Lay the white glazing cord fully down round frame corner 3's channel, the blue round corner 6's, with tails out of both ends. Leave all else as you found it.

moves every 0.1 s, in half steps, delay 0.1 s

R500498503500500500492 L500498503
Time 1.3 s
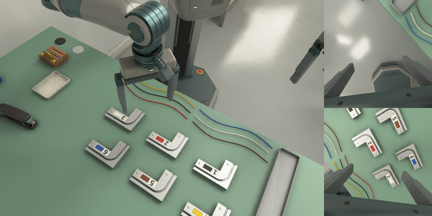C555 R496637352500600500406500465128e433584408 L629634383500600500406500465128e677580453

R508502506500512500500
R520508511500528500480 L500498503
R537516517500552500500
R549524522500572500486 L503498503
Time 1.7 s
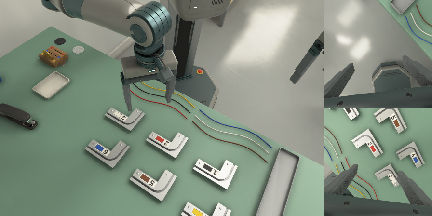C555 R498639353500600500402500478106e434584408 L629634383500600500406500465128e676580453

R561528524500586500500e527494482
R563532527500594500486e531492480
R563532527500598500500e531492480
R563534527500598500485e535490479
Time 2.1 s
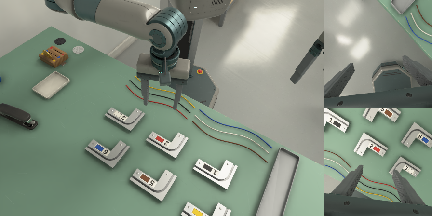C555 R508644356500600500404500528078e438583405 L629634383500600500406500465128e676580453

R563534527499598499500
R566534527499598499486
R566534527499598499500
R565534529500598500486
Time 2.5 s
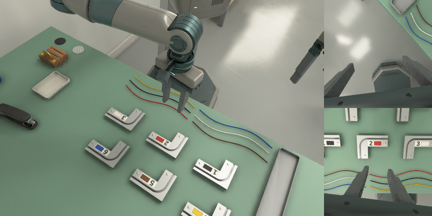C555 R518650360500600500433500575049e444581402 L629634383500600500406500465128e676580453

R565534529500598500500e547492476
R565532529500598500495e550488476
R563532527499598499500e551488478
R563536527499598499500e551492478
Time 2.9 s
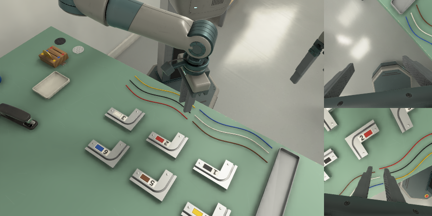C555 R529656365499600500483500598030e451579398 L629634383500600500406500465128e676580453

R562540526499598499500e551496478
R558544524499600499500e552502476
R552550522499598499500e548504478
R542556520500596497500e543508480
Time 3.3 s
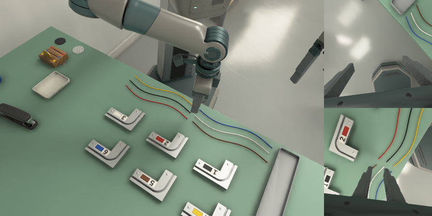C555 R538663368499600500538501593030e460579395 L629634383500600500406500465128e676580453

R531554514501584499500
R518544510500568500500
R508530506500546500500
R504516504
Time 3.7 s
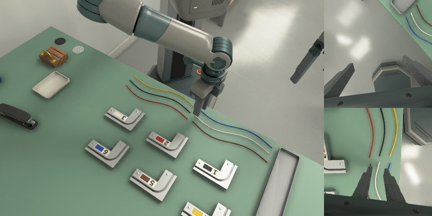C555 R542671370499600500572500570030e464580393 L629634383500600500406500465128e676580453

R501506504499510499500
hold
hold
hold
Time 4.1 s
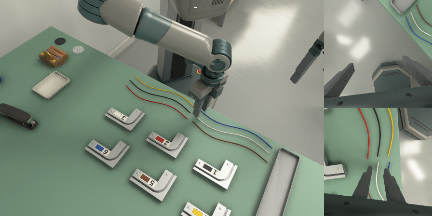C555 R543672370500600500575500566030e464581393 L629634383500600500406500465128e676580453

R501514501500500500487
R500528503
R500542503500502500500
R499544501
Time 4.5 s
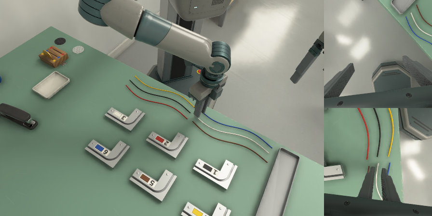C555 R543675370500600500575500566017e464582392 L629634383500600500406500465128e676580453

R500540503
R500530503
R500518503
hold
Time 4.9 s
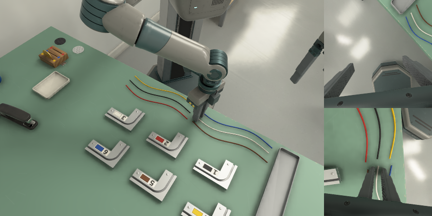C555 R542682370500600500575500566017e465586391 L629634383500600500406500465128e676580453

hold
R500500503500500500483
hold
hold
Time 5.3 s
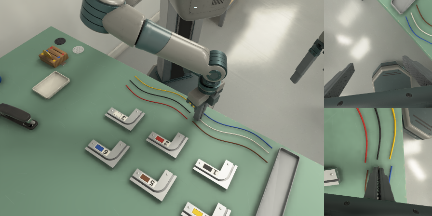C555 R542682370500600500575500566002e465586391 L629634383500600500406500465128e676580453

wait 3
R501482501
R501462501
R504430499500494500500e503466509
R507404499500486500500e504454513
